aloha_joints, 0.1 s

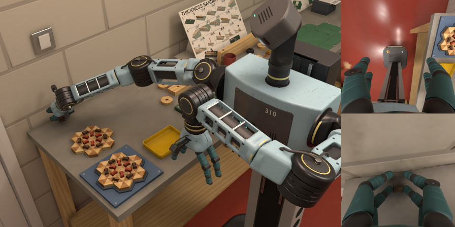R joints 43 75 -53 50 -136 66 -6, 372 -809 37, -9 -66 -74, -99 14 0, 20, tips 19 -17 131, 19 18 131, -19 18 131, -19 -19 131. L joints 105 9 -80 100 -73 99 4, 345 -51 245, 0 0 -100, 0 -100 0, 112, tips 19 66 131, 19 -66 131, -19 -66 131, -19 66 131. Torso joints 683. Base. Camera 895 444 1001, -54 -58 -61, -71 70 -3
[1.833, 0.156, -1.393, 1.741, -1.274, 1.735, 0.063, 1.00, 0.019, 0.066, 0.131, 0.019, -0.066, 0.131, -0.019, -0.066, 0.131, -0.019, 0.066, 0.131, 0.749, 1.311, -0.918, 0.874, -2.378, 1.156, -0.102, 0.18, 0.019, -0.017, 0.131, 0.019, 0.018, 0.131, -0.019, 0.018, 0.131, -0.019, -0.019, 0.131, 0.683, 0.000, 0.000, 0.000]

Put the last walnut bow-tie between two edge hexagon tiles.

[1.833, 0.156, -1.393, 1.742, -1.274, 1.735, 0.063, 1.00, 0.019, 0.066, 0.131, 0.019, -0.066, 0.131, -0.019, -0.066, 0.131, -0.019, 0.066, 0.131, 0.752, 1.324, -0.915, 0.891, -2.374, 1.168, -0.103, 0.11, 0.019, -0.015, 0.130, 0.019, 0.016, 0.130, -0.019, 0.015, 0.130, -0.019, -0.015, 0.130, 0.683, 0.000, 0.000, 0.000]
